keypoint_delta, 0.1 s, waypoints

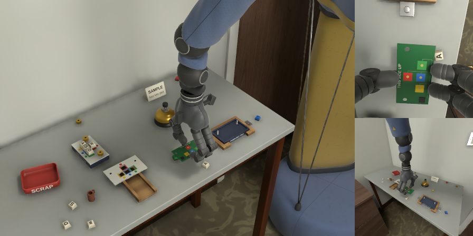R 35 870 909, -1 100 0, 61 0 -79, 41, tips 0 -32 159, 15 32 160, -15 32 160. Camera 919, 0 64 77, 100 0 0

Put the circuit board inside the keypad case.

R559499555510501490493501513t500503499i500498500m500497499
